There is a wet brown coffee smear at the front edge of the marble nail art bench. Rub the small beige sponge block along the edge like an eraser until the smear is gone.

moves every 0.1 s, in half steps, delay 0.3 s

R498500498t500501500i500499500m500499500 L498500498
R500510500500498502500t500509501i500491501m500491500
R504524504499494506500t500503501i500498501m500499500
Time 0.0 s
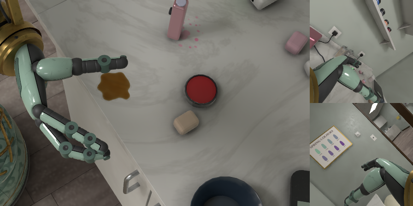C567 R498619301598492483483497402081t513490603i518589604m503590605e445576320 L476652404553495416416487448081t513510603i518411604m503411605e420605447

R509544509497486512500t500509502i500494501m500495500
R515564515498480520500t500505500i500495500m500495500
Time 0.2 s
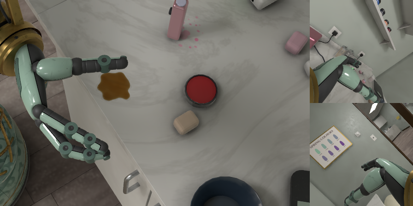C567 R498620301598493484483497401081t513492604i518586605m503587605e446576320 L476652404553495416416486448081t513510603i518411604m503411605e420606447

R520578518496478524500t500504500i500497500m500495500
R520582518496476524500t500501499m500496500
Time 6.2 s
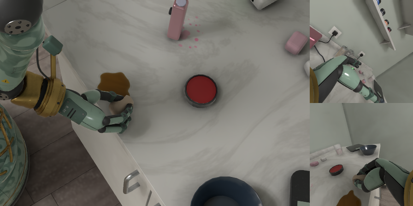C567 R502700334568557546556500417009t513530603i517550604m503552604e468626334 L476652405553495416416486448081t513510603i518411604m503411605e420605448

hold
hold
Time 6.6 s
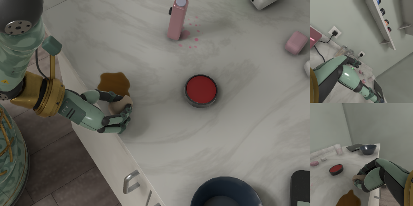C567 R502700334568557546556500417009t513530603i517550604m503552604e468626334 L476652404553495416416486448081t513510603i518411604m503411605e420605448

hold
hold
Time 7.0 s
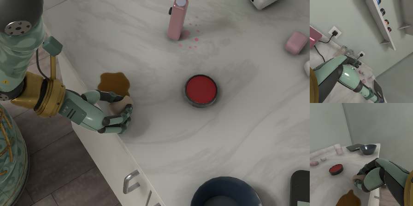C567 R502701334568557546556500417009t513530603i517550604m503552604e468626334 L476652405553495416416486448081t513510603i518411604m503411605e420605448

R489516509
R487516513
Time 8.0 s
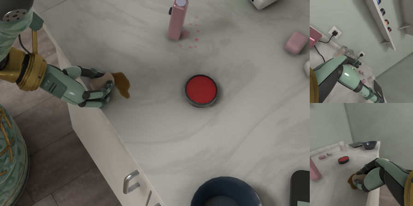C567 R492704349568557546556500417010t513529603i517550604m503553605e463631342 L475652405553495416416486448081t513510603i518411604m503411605e420606448

R542500456
R542500440t500505499i500496499
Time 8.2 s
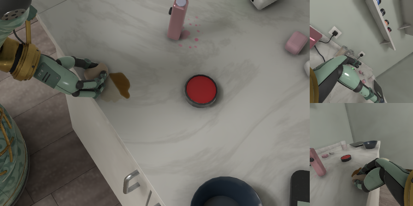C567 R492704350568558546556500417010t513529603i517550604m503552605e464632341 L475652405553495416416486448081t513510603i518411604m503411605e420605447

R537500448t500504500i500497500
R529500467t500502500i500498500m500499500
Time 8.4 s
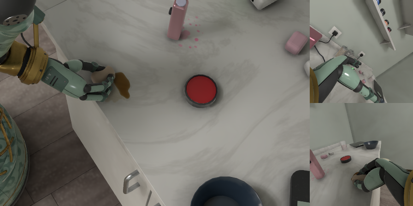C567 R497704346568557546556500417010t513529603i517550604m503552605e466631338 L476652405553495416416486448081t513510603i518411604m503411605e420605447

R510500499
R491500527
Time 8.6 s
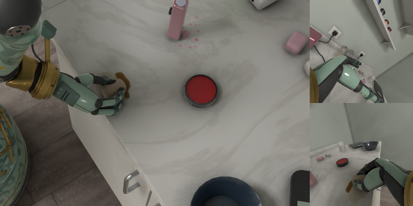C567 R501704340568557546556500417010t513528604i517550605m503551605e467630334 L476652404553495415416486448081t513510603i518411604m503411605e420605447

R473500551
R462500562
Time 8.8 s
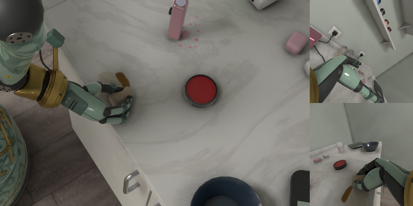C567 R503704340568557546556500417011t513527604i517550605m503552605e467629333 L476652404553495415416486448081t513510603i518411604m503411605e420605448

R469500557
R486500544t500502500i500498500
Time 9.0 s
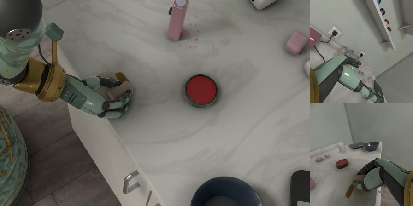C567 R500704345568557546556500417012t513527604i517550605m503552605e466630337 L476652404553495416416486448081t513510603i518411604m503411605e420605447

R503500510i500499500
R518500476t500502500m500499500
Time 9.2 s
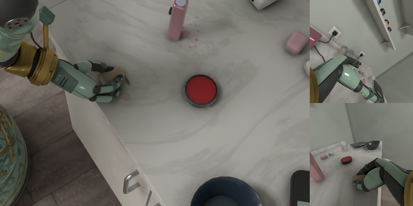C567 R497704352568558546556500417012t513527604i517550605m503552605e464631340 L476652405553495416416486448081t513510603i518411604m503411605e420605447

R533502449
R540502436
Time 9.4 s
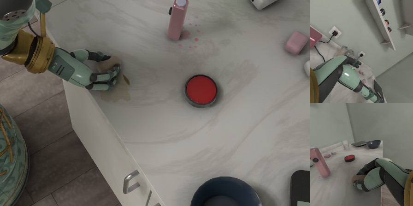C567 R497704354568557546556500417013t513526605i517551606m503552605e464631341 L475652405553495416416486448081t513510603i518411604m503411605e420605448

R533500443m500499500
R526498457
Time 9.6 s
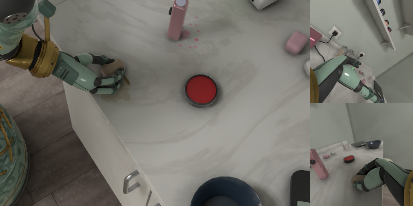C567 R500704349568557546556500417014t513525605i517551606m503552605e466630338 L475652405553495416416486448081t513510603i518411604m503411605e420605447

R523490468
R522480474
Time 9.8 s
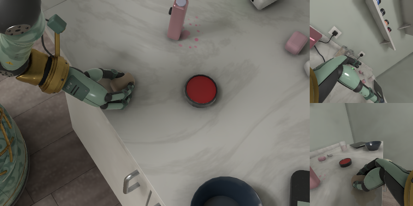C567 R504704343568557546556500417014t513525605i517551606m504551605e467629334 L475652404553495415416486448081t513510603i518411604m503411605e420605447

R530476475
R534478473
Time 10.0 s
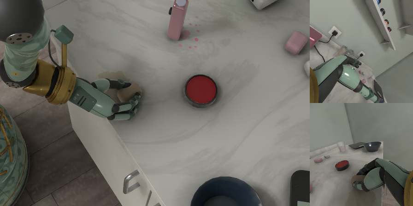C567 R507703339568557546556500417014t513525605i517551606m503552605e468628332 L476652404553495415416486448081t513510603i518411604m503411605e420606447

R522486482
hold
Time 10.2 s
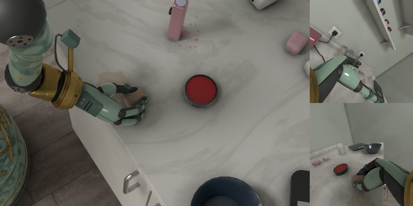C567 R511701336568557546556500417014t513525605i517551606m503552606e469625329 L476652404553495415416486448081t513510603i518411604m503411605e420605448

hold
R498500498
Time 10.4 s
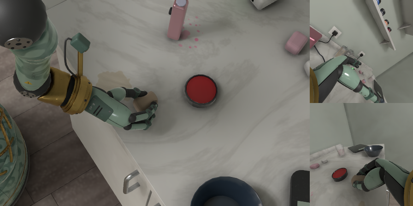C567 R514699334568557546556500417014t513525605i517551606m503552606e469623328 L476652404553495416416486448081t513510603i518411604m503411605e420605448

R500500498
R508500495
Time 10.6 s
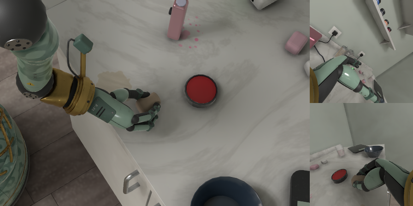C567 R514699334568557546556500417014t513525605i517551606m503552606e469623328 L476652404553495416416486448081t513510603i518411604m503411605e420605448

R519498490
R538498482
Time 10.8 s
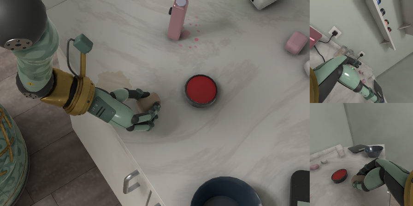C567 R514699334568557546556500417014t513525605i517551606m503552606e469623328 L476652405553495416416486448081t513510603i518411604m503411605e420605448

R552500477
R552510477
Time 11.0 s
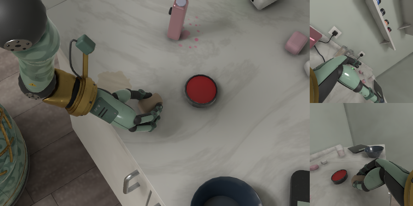C567 R516699333568557546556500417014t513525605i517551606m503552606e470623327 L476652405553495416416486448081t513510603i518411604m503411605e420605448

R544518480
R529520487
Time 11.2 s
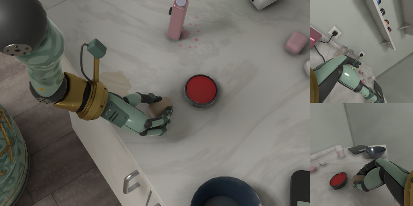C567 R522699331568557546556500417014t513525605i517551606m503552606e470624325 L476652404553495416416486448081t513510603i518411604m503411605e420605448

R514518495t500503499
R502510498t499500499i500502500m500502500
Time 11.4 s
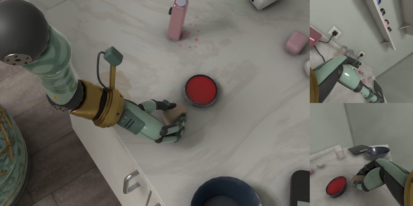C567 R528701329568557546556500417014t513525605i517551606m503552606e470626323 L476652404553495416416486448081t513510603i518411604m503411605e420605448

Rt499494500i500508500m500508500
Rt499491500i500512500m500511500
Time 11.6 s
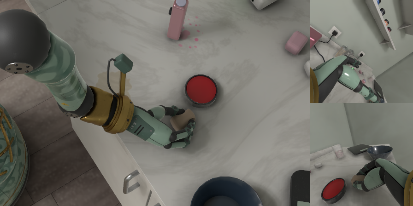C567 R530703328568557546556500417014t513525605i517551606m503552606e470629323 L476652404553495416416486448081t513510603i518411604m503411605e420605448

Rt500491499i500511499m500510499
Ri500506499m500505499
